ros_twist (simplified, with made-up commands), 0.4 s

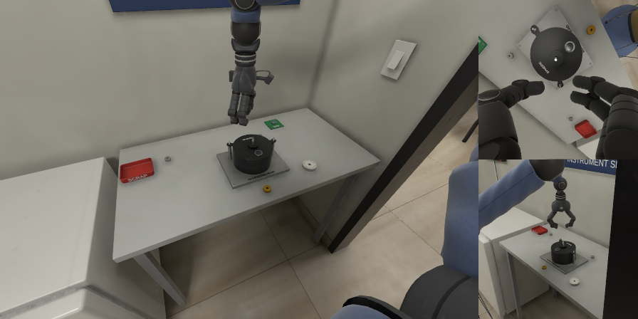R 708 -179 219, 0 0 -100, -84 54 0, 44, tips 0 -34 159, 15 33 160, -15 32 160. Base. Head -13 43. Camera 136 -24 569, 71 -17 -68, -23 -97 0

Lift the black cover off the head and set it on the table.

twist: {linear: {x: -0.021, y: -0.072, z: -0.189}, angular: {x: -0.01, y: -0.01, z: -0.69}}
gripper: {position: 0.044}
thumb: {thumb_x: 0.000, thumb_y: 0.000, thumb_z: 0.000}
index: {index_x: 0.000, index_y: 0.000, index_z: 0.000}
middle: {middle_x: 0.000, middle_y: 0.000, middle_z: 0.000}
cmd_vel: {linear: {x: 0.000, y: 0.000}, angular: {z: 0.000}}
head: {pan: 0.00, tilt: 0.00}
